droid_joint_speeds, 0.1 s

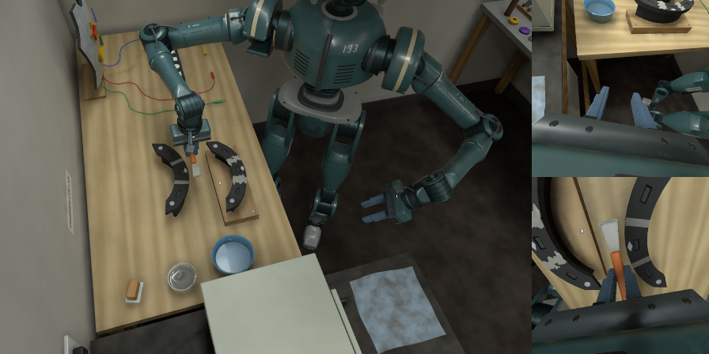R joints 67 67 -72 115 -101 96 10, 392 -318 136, -4 -8 -100, 61 -79 4, 15. L joints 12 64 -19 111 -80 66 -56, 411 241 126, 18 -69 -70, -97 -24 -1, 40. Torso joints 476. Base. Camera 1091 90 1139, -56 -13 -82, -31 95 6

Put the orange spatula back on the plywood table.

[-0.08, 0.26, 0.00, 0.08, -0.04, -0.22, -0.86, 1.00, 0.01, -0.01, -0.01, -0.01, 0.00, 0.01, -0.01, 0.63, 0.000, 0.000, 0.000, 0.00]
